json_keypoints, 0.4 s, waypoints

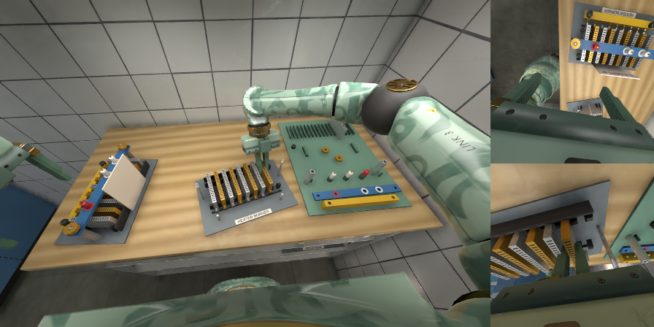R 468 -98 69, -41 -10 -91, 23 -97 0, 11. L 302 343 248, 1 0 -100, 98 -18 1, 110. Base. Camera 152 -7 517, 61 -6 -79, -10 -100 0
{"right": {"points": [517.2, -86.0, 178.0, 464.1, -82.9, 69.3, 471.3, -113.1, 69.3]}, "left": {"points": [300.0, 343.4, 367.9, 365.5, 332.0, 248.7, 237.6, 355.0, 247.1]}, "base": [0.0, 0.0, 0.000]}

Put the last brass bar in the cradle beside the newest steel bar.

{"right": {"points": [517.1, -86.0, 168.8, 465.3, -88.1, 60.1, 469.9, -107.6, 60.1]}, "left": {"points": [299.8, 343.2, 368.0, 365.3, 331.8, 248.9, 237.4, 354.9, 247.2]}, "base": [-0.1, 0.0, 0.000]}
